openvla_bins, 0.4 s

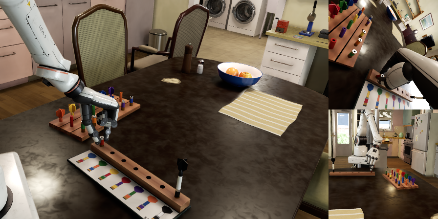R -209 92 1087, 8 96 28, 75 -24 61, 1, tips 21 49 177, 23 78 178, 9 63 90, -14 60 80, -31 60 72. Camera 659, 11 -89 -45

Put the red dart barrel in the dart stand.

128 130 129 128 128 128 0 127 124 129 127 132 129 128 129 127 128 128 128 128 128 128
